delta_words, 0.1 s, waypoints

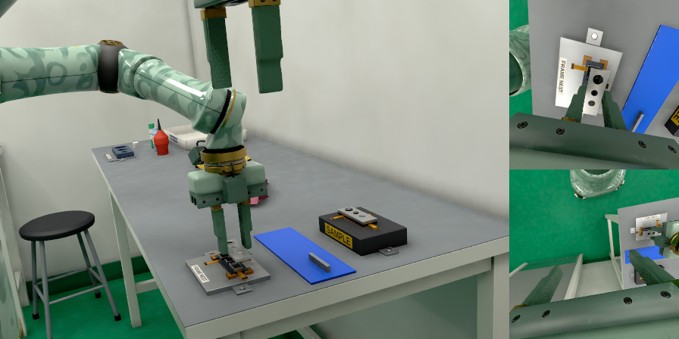R -15 30 521, 0 100 0, -42 0 91, 110. L -60 298 764, 1 100 -1, 93 0 37, 27. Camera 344, -2 23 97, 100 10 0

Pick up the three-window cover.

R left 1 down 1 tipaway 0 L left 10 down 8 away 2 cw 1 tipleft 1 close 8
